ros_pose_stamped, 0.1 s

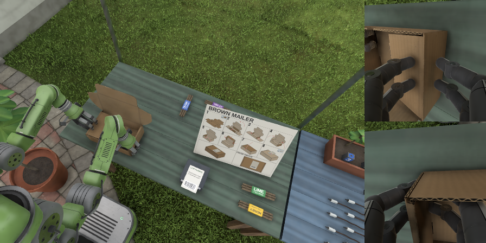R 473 -147 26, 0 -17 -99, 0 99 -17, 3, tips 18 -11 144, 18 7 142, -18 10 142, -18 -9 144. L 485 105 77, 3 -55 -83, -5 83 -55, 28, tips 18 22 147, 18 -22 146, -18 -22 146, -18 22 147. Base. Camera 201 -523 1079, 45 17 -88, 42 -91 3
right_pose: {position: {x: 0.4733, y: -0.1465, z: 0.0260}, orientation: {x: 0.000, y: 0.996, z: -0.084, w: 0.001}}
right_gripper: {position: 0.0027}
right_thumb: {thumb_x: 0.0182, thumb_y: -0.0114, thumb_z: 0.1435}
right_index: {index_x: 0.0184, index_y: 0.0073, index_z: 0.1422}
right_middle: {middle_x: -0.0184, middle_y: 0.0095, middle_z: 0.1424}
right_ring: {ring_x: -0.0184, ring_y: -0.0091, ring_z: 0.1436}
left_pose: {position: {x: 0.4849, y: 0.1047, z: 0.0769}, orientation: {x: -0.028, y: 0.957, z: -0.289, w: 0.008}}
left_gripper: {position: 0.0282}
left_thumb: {thumb_x: 0.0183, thumb_y: 0.0220, thumb_z: 0.1466}
left_index: {index_x: 0.0184, index_y: -0.0222, index_z: 0.1462}
left_middle: {middle_x: -0.0184, middle_y: -0.0224, middle_z: 0.1464}
left_ring: {ring_x: -0.0184, ring_y: 0.0217, ring_z: 0.1465}
base: {forward: 0.0000, left: 0.0000, turn_left: 0.000}

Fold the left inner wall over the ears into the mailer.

right_pose: {position: {x: 0.4714, y: -0.1475, z: 0.0206}, orientation: {x: -0.002, y: 0.996, z: -0.086, w: -0.004}}
right_gripper: {position: 0.0004}
right_thumb: {thumb_x: 0.0182, thumb_y: 0.0145, thumb_z: 0.1266}
right_index: {index_x: 0.0174, index_y: -0.0199, index_z: 0.1262}
right_middle: {middle_x: -0.0194, middle_y: -0.0186, middle_z: 0.1274}
right_ring: {ring_x: -0.0194, ring_y: 0.0268, ring_z: 0.1176}
left_pose: {position: {x: 0.4842, y: 0.0979, z: 0.0702}, orientation: {x: -0.028, y: 0.979, z: -0.202, w: 0.008}}
left_gripper: {position: 0.0355}
left_thumb: {thumb_x: 0.0183, thumb_y: 0.0250, thumb_z: 0.1466}
left_index: {index_x: 0.0184, index_y: -0.0282, index_z: 0.1472}
left_middle: {middle_x: -0.0184, middle_y: -0.0264, middle_z: 0.1464}
left_ring: {ring_x: -0.0184, ring_y: 0.0247, ring_z: 0.1465}
base: {forward: 0.0000, left: -0.0001, turn_left: 0.000}
